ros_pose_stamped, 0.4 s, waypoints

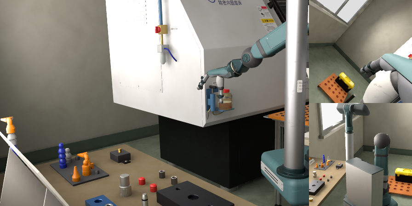R 420 303 172, 31 24 -92, 72 57 39, 96, tips 15 -12 123, 21 106 124, 4 106 125. Base. Camera -969 584 415, 98 -4 -19, -5 -100 -5
pose: {position: {x: 0.4204, y: 0.3033, z: 0.1723}, orientation: {x: 0.427, y: 0.882, z: 0.178, w: 0.088}}
gripper: {position: 0.0960}
thumb: {thumb_x: 0.0151, thumb_y: -0.0120, thumb_z: 0.1231}
index: {index_x: 0.0212, index_y: 0.1057, index_z: 0.1242}
middle: {middle_x: 0.0041, middle_y: 0.1063, middle_z: 0.1253}
base: {forward: 0.0000, left: 0.0000, turn_left: 0.000}

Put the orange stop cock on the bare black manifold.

pose: {position: {x: 0.4210, y: 0.3047, z: 0.1709}, orientation: {x: 0.428, y: 0.882, z: 0.177, w: 0.088}}
thumb: {thumb_x: 0.0150, thumb_y: -0.0120, thumb_z: 0.1231}
index: {index_x: 0.0212, index_y: 0.1056, index_z: 0.1243}
base: {forward: 0.0663, left: 0.0036, turn_left: 0.118}
